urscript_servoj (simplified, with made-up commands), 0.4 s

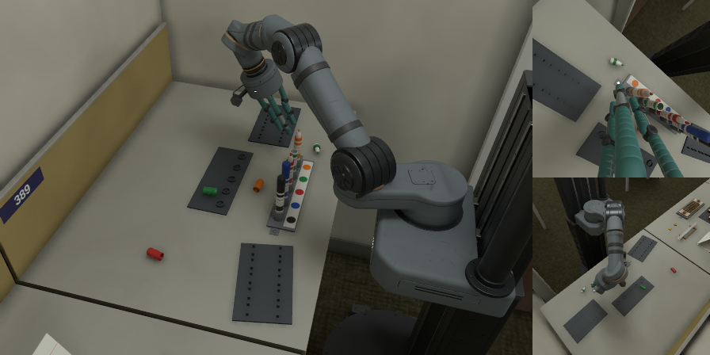R joints -15 56 51 66 -51 94 35, 441 -305 868, -42 -14 -90, -90 14 40, 32. Torso joints 672. Base. Camera 223 851 1705, 17 -73 -66, -97 -26 3
servoj([-0.2687, 0.9824, 0.8829, 1.1505, -0.8917, 1.6445, 0.6075])
rq_move(191)
set_torso([0.672])
set_base([0.000, 0.000, 0.0000])

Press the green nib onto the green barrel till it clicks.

servoj([-0.5796, 1.5817, 0.7607, 1.3560, -0.4818, 1.0531, 0.9033])
